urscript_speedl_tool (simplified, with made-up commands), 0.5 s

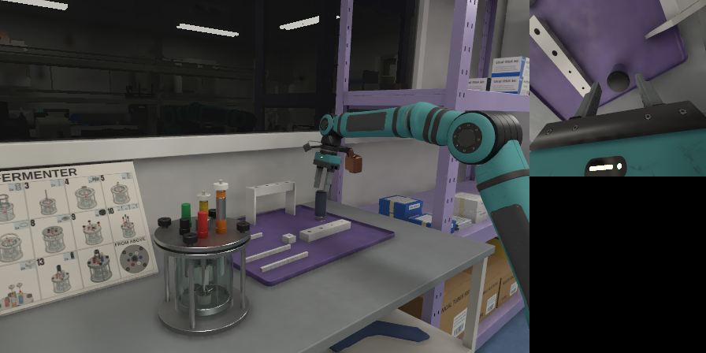R 214 281 1300, -16 98 -6, -36 0 93, 59. Base. Camera 1212, 0 19 98, 100 -2 0

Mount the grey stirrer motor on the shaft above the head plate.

speedl(in_tool([-0.005, 0.001, 0.032, 0.00, 0.00, 0.00]), a=5)
rq_move(117)
set_base([0.000, 0.000, 0.000])
